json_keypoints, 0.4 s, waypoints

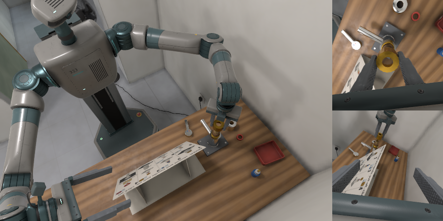R 693 -136 445, 12 88 -47, 96 2 28, 128. L 671 345 225, 0 0 -100, 86 51 0, 48. Base. Camera 905 -41 1078, -45 25 -86, 59 81 -8
{"right": {"points": [679.5, -240.8, 501.5, 622.3, -137.4, 424.6, 764.5, -134.2, 465.5]}, "left": {"points": [671.7, 345.7, 345.4, 700.5, 362.7, 225.2, 642.1, 327.8, 225.5]}, "base": [0.0, 0.0, 0.000]}

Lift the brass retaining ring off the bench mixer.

{"right": {"points": [679.4, -241.5, 501.4, 622.3, -138.0, 424.5, 764.5, -134.9, 465.6]}, "left": {"points": [626.2, 393.1, 364.0, 654.9, 396.7, 244.0, 597.2, 389.6, 244.0]}, "base": [0.0, -0.1, 0.000]}
